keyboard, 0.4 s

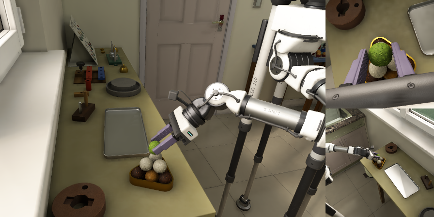R 8 427 567, -72 68 -11, -14 0 99, 39. Camera 1352, 3 48 88, 100 -6 0

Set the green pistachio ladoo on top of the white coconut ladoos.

> a1 f18 w1 x2
